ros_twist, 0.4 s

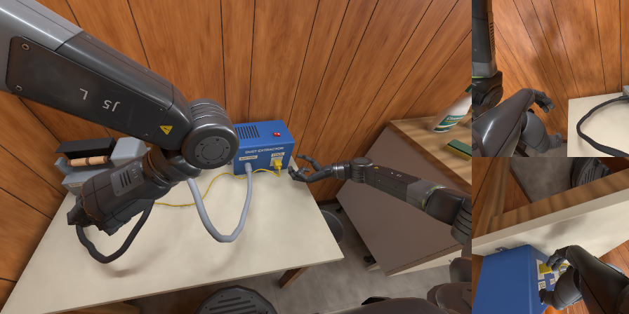R 524 -333 913, 78 62 9, -31 51 -81, 45, tips 15 17 124, 24 77 125, 6 76 125, -10 40 66, -21 39 60. L 260 161 1175, 15 38 -91, 41 -86 -30, 50, tips 15 -14 124, 24 -79 125, 6 -80 125, -10 -40 66, -22 -39 60. Base. Head -9 46. Camera 72 -16 1464, 68 -11 -72, -16 -99 0

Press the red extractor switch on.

right_twist: {linear: {x: -0.019, y: -0.013, z: 0.030}, angular: {x: 0.42, y: 0.47, z: -0.37}}
right_gripper: {position: 0.045}
right_thumb: {thumb_x: 0.000, thumb_y: 0.000, thumb_z: 0.000}
right_index: {index_x: 0.000, index_y: 0.000, index_z: 0.000}
right_middle: {middle_x: 0.000, middle_y: 0.000, middle_z: 0.000}
right_ring: {ring_x: 0.000, ring_y: 0.000, ring_z: 0.000}
right_little: {little_x: 0.000, little_y: 0.000, little_z: 0.000}
left_twist: {linear: {x: 0.000, y: 0.000, z: 0.000}, angular: {x: 0.00, y: 0.00, z: 0.00}}
left_gripper: {position: 0.050}
left_thumb: {thumb_x: 0.000, thumb_y: 0.000, thumb_z: 0.000}
left_index: {index_x: 0.000, index_y: 0.000, index_z: 0.000}
left_middle: {middle_x: 0.000, middle_y: 0.000, middle_z: 0.000}
left_ring: {ring_x: 0.000, ring_y: 0.000, ring_z: 0.000}
left_little: {little_x: 0.000, little_y: 0.000, little_z: 0.000}
cmd_vel: {linear: {x: 0.000, y: 0.000}, angular: {z: 0.000}}
head: {pan: 0.00, tilt: 0.00}
